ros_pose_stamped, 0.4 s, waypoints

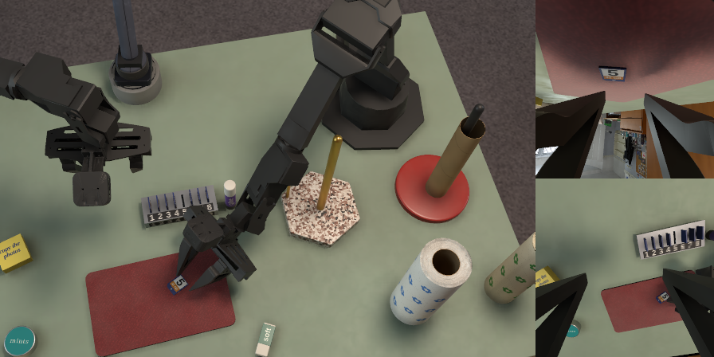R 286 -4 184, -1 0 -100, -1 100 0, 66. L 424 108 40, 49 -64 -59, 79 61 0, 34. Camera 777 196 1149, -44 5 -90, 4 100 3
right_pose: {position: {x: 0.2864, y: -0.0041, z: 0.1844}, orientation: {x: 0.007, y: -1.000, z: 0.000, w: 0.006}}
right_gripper: {position: 0.0660}
left_pose: {position: {x: 0.4242, y: 0.1084, z: 0.0398}, orientation: {x: 0.395, y: 0.800, z: -0.197, w: 0.405}}
left_gripper: {position: 0.0338}

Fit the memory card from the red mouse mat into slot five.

right_pose: {position: {x: 0.2866, y: -0.0040, z: 0.1846}, orientation: {x: 0.007, y: -1.000, z: 0.000, w: 0.005}}
left_pose: {position: {x: 0.4165, y: 0.1067, z: 0.0195}, orientation: {x: 0.389, y: 0.792, z: -0.208, w: 0.422}}
left_gripper: {position: 0.0337}
